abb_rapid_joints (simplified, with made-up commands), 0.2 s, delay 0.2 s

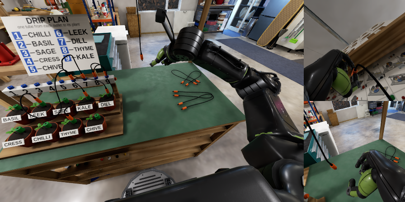R joints 83 43 -59 119 46 -92 119, 539 -123 264, 45 54 -71, 77 -63 1, 20, tips 17 22 107, 17 71 107, 7 44 74, -10 40 66, -22 39 60. L joints 133 -1 -100 41 9 -41 93, 663 -6 730, 100 -1 -1, -1 1 -100, 2, tips 18 -34 106, 19 -57 108, 7 -45 62, -10 -43 56, -22 -42 51. Torso joints 374. Base. Camera 100 -18 491, 65 -14 -74, -21 -98 0
T_ROB_R: MoveAbsJ [83.3,42.7,-58.9,119.4,46.4,-91.8,118.8], v10, fine, tool0;
T_ROB_R: g_MoveTo 19.9;
T_ROB_R: Set_thumb [17.1,22.5,106.8];
T_ROB_R: Set_index [16.8,71.1,107.4];
T_ROB_R: Set_middle [6.6,43.6,74.4];
T_ROB_R: Set_ring [-10.1,40.0,65.9];
T_ROB_R: Set_little [-21.7,38.7,59.9];
T_ROB_L: MoveAbsJ [132.9,-1.0,-100.1,41.3,9.4,-40.8,93.3], v10, fine, tool0;
T_ROB_L: g_MoveTo 2.4;
T_ROB_L: Set_thumb [17.9,-33.7,106.3];
T_ROB_L: Set_index [19.0,-57.1,108.0];
T_ROB_L: Set_middle [6.8,-44.9,62.3];
T_ROB_L: Set_ring [-10.4,-43.1,56.1];
T_ROB_L: Set_little [-22.0,-41.5,51.3];
Set_torso [374.2];
Set_base [0.0,0.0,0.0];

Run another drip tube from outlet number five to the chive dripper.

T_ROB_R: MoveAbsJ [81.7,37.6,-65.0,116.7,29.3,-86.7,118.5], v150, fine, tool0;
T_ROB_R: g_MoveTo 20.2;
T_ROB_R: Set_thumb [17.3,21.7,107.1];
T_ROB_R: Set_index [17.3,70.6,107.1];
T_ROB_R: Set_middle [6.6,43.6,74.5];
T_ROB_R: Set_ring [-10.2,40.2,65.6];
T_ROB_R: Set_little [-21.5,38.7,60.0];
T_ROB_L: MoveAbsJ [133.0,-1.1,-100.1,41.3,9.5,-40.8,93.3], v20, fine, tool0;
T_ROB_L: g_MoveTo 0.1;
T_ROB_L: Set_thumb [18.1,-40.5,102.8];
T_ROB_L: Set_index [20.4,-48.4,103.0];
T_ROB_L: Set_middle [6.8,-45.0,62.2];
T_ROB_L: Set_ring [-10.5,-43.4,56.0];
T_ROB_L: Set_little [-21.4,-41.0,51.6];
Set_base [0.0,-0.1,0.0];
